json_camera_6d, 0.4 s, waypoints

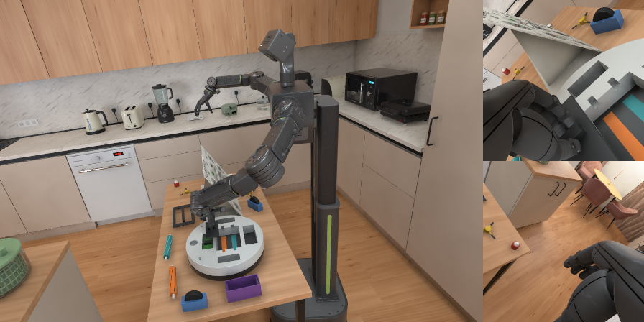R -239 -308 1807, 11 91 41, -87 28 -40, 81, tips 13 -10 103, 18 89 104, 3 90 105, -11 90 102, -24 88 86. L -123 265 1141, 11 91 40, 7 40 -92, 9, tips 13 -28 104, 20 -50 105, 5 -49 105, -8 -35 47, -18 -35 43. Base. Camera 1661, -11 -91 -41
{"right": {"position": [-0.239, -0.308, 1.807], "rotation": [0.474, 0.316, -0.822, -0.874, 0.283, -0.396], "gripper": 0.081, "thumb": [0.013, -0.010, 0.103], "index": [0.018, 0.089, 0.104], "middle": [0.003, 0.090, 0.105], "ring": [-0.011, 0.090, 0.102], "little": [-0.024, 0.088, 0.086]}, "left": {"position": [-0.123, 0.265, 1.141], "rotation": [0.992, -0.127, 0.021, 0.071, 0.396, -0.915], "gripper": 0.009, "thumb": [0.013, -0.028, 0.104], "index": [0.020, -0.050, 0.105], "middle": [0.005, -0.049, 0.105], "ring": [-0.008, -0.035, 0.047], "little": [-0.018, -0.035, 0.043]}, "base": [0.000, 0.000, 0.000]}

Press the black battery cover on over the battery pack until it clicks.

{"right": {"position": [-0.239, -0.308, 1.807], "rotation": [0.474, 0.316, -0.822, -0.874, 0.283, -0.395], "gripper": 0.081, "thumb": [0.013, -0.010, 0.103], "index": [0.018, 0.089, 0.104], "middle": [0.003, 0.090, 0.105], "ring": [-0.011, 0.090, 0.102], "little": [-0.024, 0.088, 0.086]}, "left": {"position": [-0.142, 0.296, 1.132], "rotation": [0.990, -0.133, 0.047, 0.096, 0.387, -0.917], "gripper": 0.000, "thumb": [0.012, -0.040, 0.101], "index": [0.018, -0.045, 0.103], "middle": [0.004, -0.042, 0.102], "ring": [-0.008, -0.036, 0.047], "little": [-0.018, -0.034, 0.044]}, "base": [0.000, 0.000, 0.000]}
